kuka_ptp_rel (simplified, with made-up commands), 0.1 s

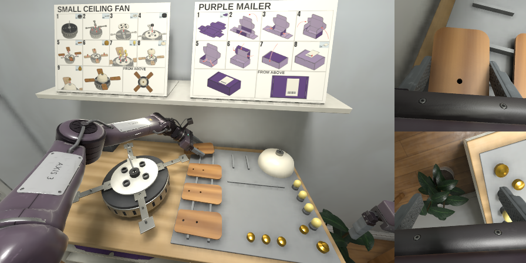R joints 146 61 -145 110 -79 21 129, 434 -359 942, 0 0 -100, 0 100 0, 110. L joints 92 37 -119 53 -21 47 -111, 708 199 867, 28 -70 -66, -93 -38 0, 79. Torso joints 649. Base. Head 19 34. Camera 140 28 1379, 78 26 -57, 32 -95 0

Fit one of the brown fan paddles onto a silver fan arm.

R: PTP_REL {A1 0.04, A2 0.02, A3 0.01, A4 0.06, A5 -0.03, A6 -0.01, A7 0.03}
L: PTP_REL {A1 0.23, A2 4.85, A3 1.83, A4 5.19, A5 -0.28, A6 -6.46, A7 2.73}
L: GRIP(69.0)
